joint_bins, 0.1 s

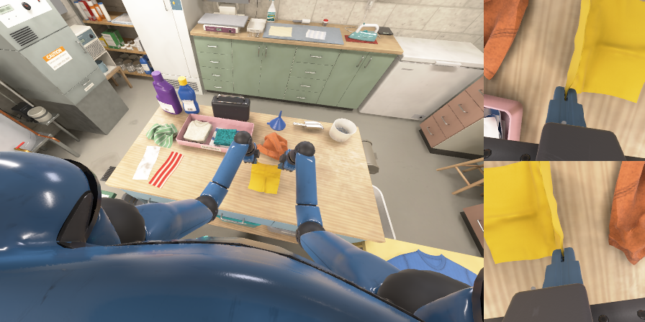R joints -8 16 91 13 -95 -80, 562 -98 104, 16 25 -95, 99 -1 16, 2. L joints -14 18 87 12 -92 -76, 566 47 102, 16 -25 -95, -99 1 -17, 2. Torso joints 839. Base. Camera 98 15 850, 52 11 -85, 21 -98 0

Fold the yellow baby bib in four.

128 124 131 128 133 127 1 127 125 130 126 133 127 1 128 128 128 128
